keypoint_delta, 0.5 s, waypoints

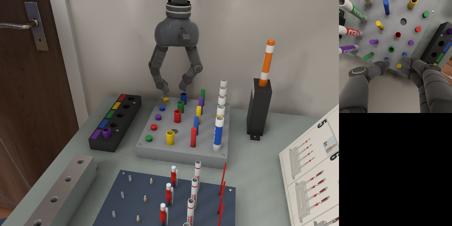R 11 348 678, -5 100 -4, -98 -6 -17, 27, tips 0 -25 177, 15 24 179, -15 23 178. Camera 418, 0 55 84, 100 1 0

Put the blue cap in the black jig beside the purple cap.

R527532520506501502497501500t500500500i500500500m500500499
